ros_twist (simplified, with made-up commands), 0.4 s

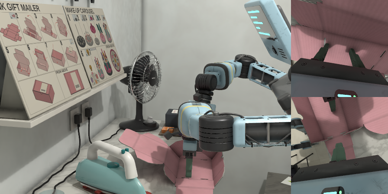R 495 -155 105, 12 32 -94, 99 -3 11, 0. L 506 35 15, 1 0 -100, 6 -100 0, 66. Base. Camera 388 1389 558, 20 -96 -20, -98 -21 1

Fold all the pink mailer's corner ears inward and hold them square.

right_twist: {linear: {x: 0.010, y: 0.044, z: 0.004}, angular: {x: -0.36, y: 0.15, z: 0.12}}
right_gripper: {position: 0.043}
left_twist: {linear: {x: -0.030, y: 0.035, z: 0.167}, angular: {x: -0.17, y: -0.15, z: -0.49}}
left_gripper: {position: 0.090}
cmd_vel: {linear: {x: 0.000, y: 0.000}, angular: {z: 0.000}}
